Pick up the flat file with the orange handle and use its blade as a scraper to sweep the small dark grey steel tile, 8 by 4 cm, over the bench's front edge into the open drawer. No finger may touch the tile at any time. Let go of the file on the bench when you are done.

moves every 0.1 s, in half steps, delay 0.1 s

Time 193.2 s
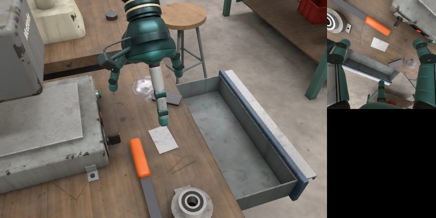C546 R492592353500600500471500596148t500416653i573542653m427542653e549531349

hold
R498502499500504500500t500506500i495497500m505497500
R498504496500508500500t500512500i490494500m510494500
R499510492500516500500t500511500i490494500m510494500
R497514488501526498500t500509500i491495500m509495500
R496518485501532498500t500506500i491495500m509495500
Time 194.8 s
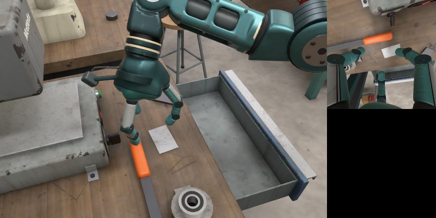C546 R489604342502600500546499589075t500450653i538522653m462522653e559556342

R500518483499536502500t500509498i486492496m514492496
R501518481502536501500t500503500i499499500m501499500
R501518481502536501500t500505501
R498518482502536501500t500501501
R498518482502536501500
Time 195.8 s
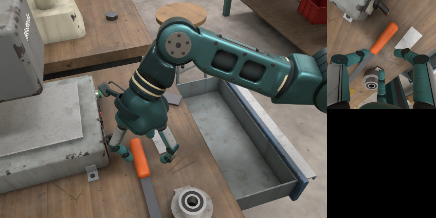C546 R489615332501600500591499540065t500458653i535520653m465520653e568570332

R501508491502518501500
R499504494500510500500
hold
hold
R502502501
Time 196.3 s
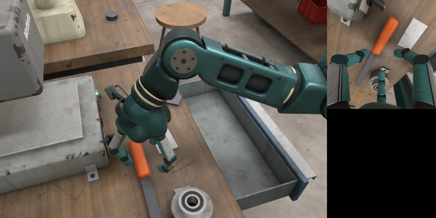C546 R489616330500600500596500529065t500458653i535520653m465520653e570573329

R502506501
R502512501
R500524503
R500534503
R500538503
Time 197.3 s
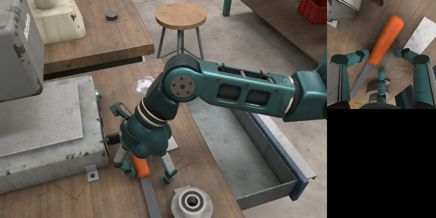C546 R489628331500600500596500529065t500458653i535520653m465520653e572574329

hold
hold
Rt500503500i497498500m503498500
Rt500506500i495497500m505497500
hold
Rt500506500i495497500m505497500
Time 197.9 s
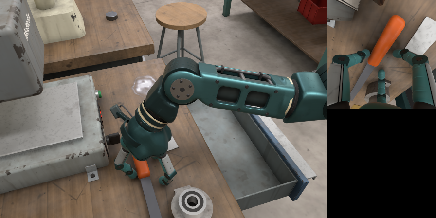C546 R489630331500600500596500529058t500462653i532518653m468518653e572574329

Rt500500499i495497500m505497500
Rt500499500i495497500m505497500
Rt500498500i495497500m505497500
Ri495497500m505497500
Ri495497500m505497500
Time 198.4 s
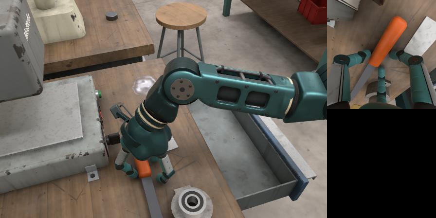C546 R489630331500600500596500529046t500463653i525514653m475514653e572574329

Ri495497500m505497500
Ri495497500m505497500
Ri495497500m505497500
Ri495497500m505497500
Ri495497500m505497500
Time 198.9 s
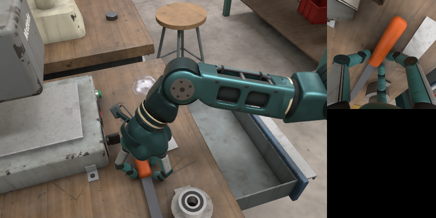C546 R489630331500600500596500529035t500463653i518510653m482510653e572574329

Ri495497500m505497500
Ri495497500m505497500
Ri495497500m505497500
Ri494497500m505497500
Ri494497499m506497499
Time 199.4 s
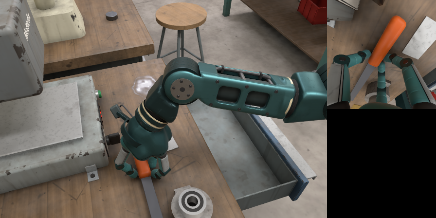C546 R489630331500600500596500529025t500463653i511506653m489506653e572574329

Ri498499499m506497499
Rt500507499i493496496m507496496
Rt500519494i480489486m519489486
Rt500529488i469482473m530483472
Rt500532486i468481469m532481469
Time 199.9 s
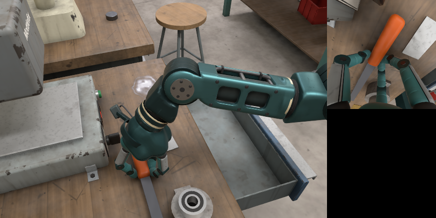C546 R489630331500600500596500529016t500464653i506503651m494503652e572574329

hold
Ri468482470
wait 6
R502492511500504500500
R505484528500508500500
R509476553500516503500
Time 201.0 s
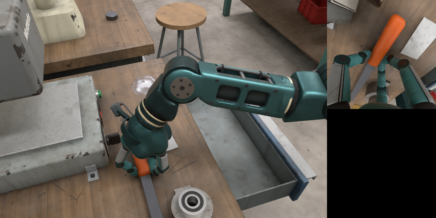C546 R490629332500600500596500527015t500465652i505503651m495503651e572574329

R511468577499522504500
R516466595501524506500
R517470603501522508500
R518476606503520510500
R516478605503518510500
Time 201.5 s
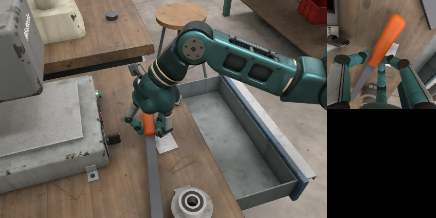C546 R493622356495600501600505508015t500465652i505503651m495503651e576576337

R519482604503516512500
R519484604505514513500
R519488607505512513500
R518490606505510513500
R518492606507510515500
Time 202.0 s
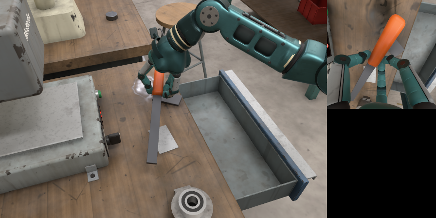C546 R498618385483598506598517494015t500465652i505503651m495503651e581577348

R518492606507508515500
R518494606505510513500
R518496606506516512500
R516500605507520510500
R516504605506524509500
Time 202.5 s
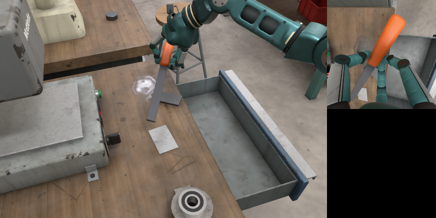C546 R502617414473595514594529484015t500465652i505503651m495503651e584574359

R517510600504522508500
R515514592505516506500
R511514567505510503500
R508510540
R503504517
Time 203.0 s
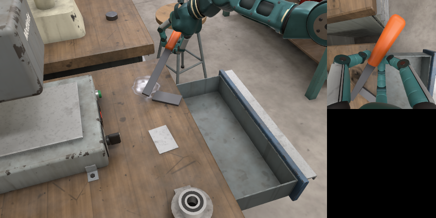C546 R506620437471593521590534472015t500465652i505503651m495503651e583565371

hold
hold
hold
hold
R500500500
R498500499
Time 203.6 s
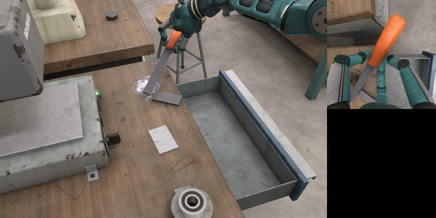C546 R506621439471593522590534472015t500465652i505503651m495503651e583563373

hold
hold
hold
R500504500499504502500
R500512500500506503500
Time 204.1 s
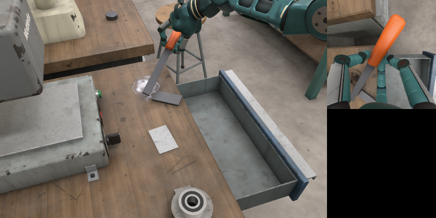C546 R506621439471593522590534472015t500465652i505503651m495503651e583563373

R500520500
R500522500504502501500
R500518500
R501514498503502500500
R501506498
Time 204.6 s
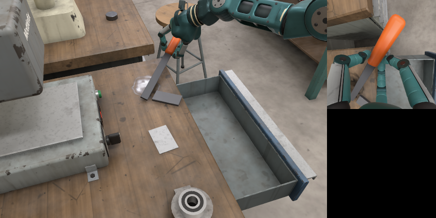C546 R506626439471593525588536469015t500465652i505503651m495503651e582562373

R502500497500496500500
R505498496500492500500
R507498497500490500500
R508500496500488500500
R508498496500486500500
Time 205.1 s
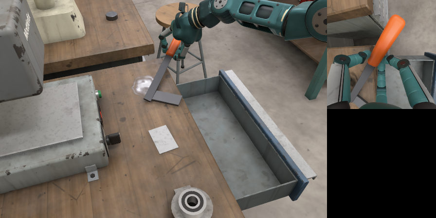C546 R506627438470593524589536473015t500465652i505503651m495503651e583563373

R509498494500486500500
R506498495502484501500
R506500492500484500500
R507498490500482500500
R508498489500482500500
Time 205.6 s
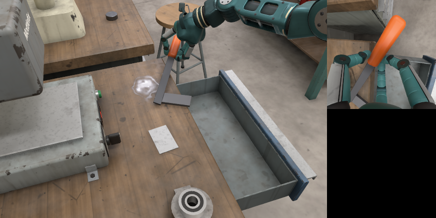C546 R508627437467592520592536484015t500465652i505503651m495503651e585563374

R508498489500482500500
R505498489500486500500
R505498493500492500500
hold
R500498500
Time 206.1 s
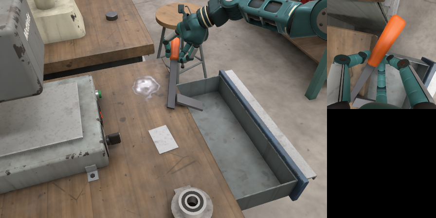C546 R509627434465593515593536498015t500465652i505503651m495503651e587564375

hold
hold
hold
hold
hold
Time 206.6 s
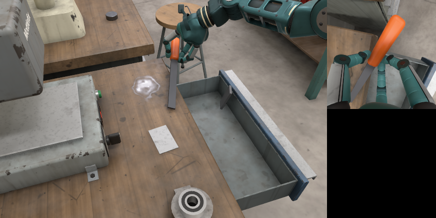C546 R509627434465593515593536498015t500465652i505503651m495503651e586564375

hold
hold
hold
hold
hold
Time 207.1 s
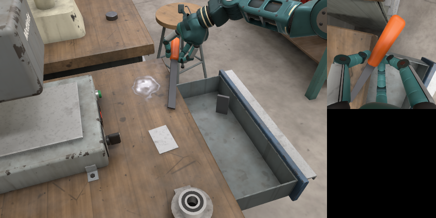C546 R509627434465593515593536498015t500465652i505503651m495503651e586564375

hold
R498494489500496500500
R496492478500492497500
R490488459497488490500
R486484444494484484500
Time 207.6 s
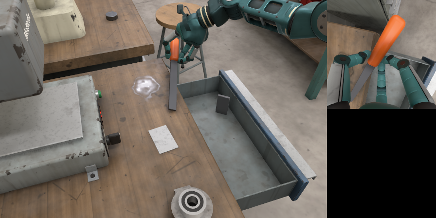C546 R509627432466593514594535500015t500465652i505503651m495503651e587565374

R483484434493482478500
R483488431493484475500
R483494431491484474500
R483504431493486473500
R484512437495486477500
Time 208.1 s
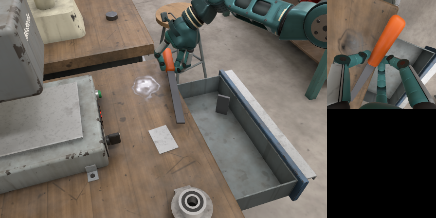C546 R506624416481598505598518512015t500465652i505503651m495503651e580564369

R486518444497486480500
R490522456498486486500
R495520469499490494500
R498514482498494499500
R500510490498496499500
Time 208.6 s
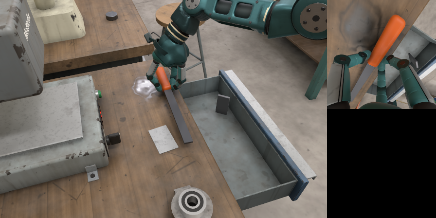C546 R502629400500600500597500525015t500465652i505503651m495503651e571558366

hold
R501502498500498500500
hold
hold
Rt500516495i482490488m518490488
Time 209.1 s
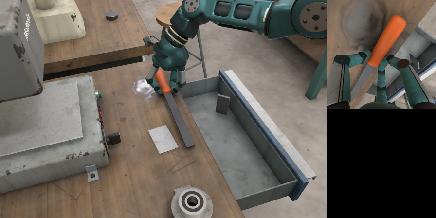C546 R502630399500600500596500527015t500465652i505503651m495503651e571557366

Rt500499500i499500500m501500500
Ri501500500m499500500
Rt500499500i501501500m499501500
R498504499t500499500i501501499m499501499
Rt500498500i502501499m498501499
Rt500492500i512507500m488507500
Rt500490500i519511500m481511500
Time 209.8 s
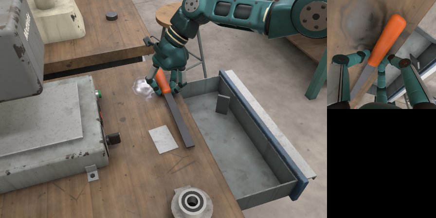C546 R502630399500600500596500527020t500462652i508504651m492505652e570556366

R500502500t500490500i520511501m481511501
Ri513507501m488507501
R500498500t500488500i516509501m485509501
R500492500t500493501i516509501m484509501
R502482501t500498500i515508500
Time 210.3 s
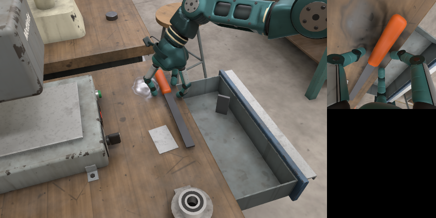C546 R502630399500600500596500527062t500449652i529517652m471517652e571557366

R502468501t500504500i503502500m498501500
R500456500t500505500i497498500m503498500
R500444500t500505500i495497500
R500440500t500505500
R500436500t500505500i498499500
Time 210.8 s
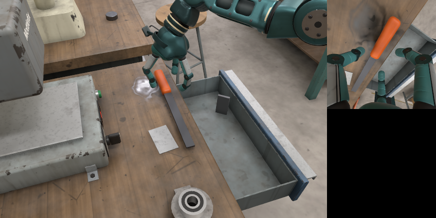C546 R502621399500600500596500527075t500449652i538522652m463521652e572560365

R500444500t500505500
R500460500t500504500
R500478500t500504500
R500492500t500503500
hold
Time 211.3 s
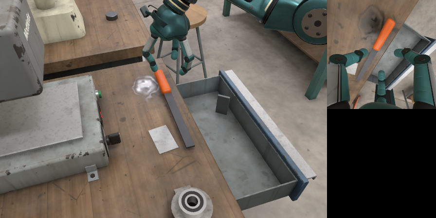C546 R502608399500600500596500527068t500456652i536521652m464521653e572559365

hold
hold
hold
hold
hold
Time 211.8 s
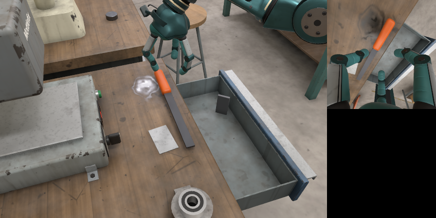C546 R502608399500600500596500527067t500458652i536521652m464521653e572559365

hold
hold
hold
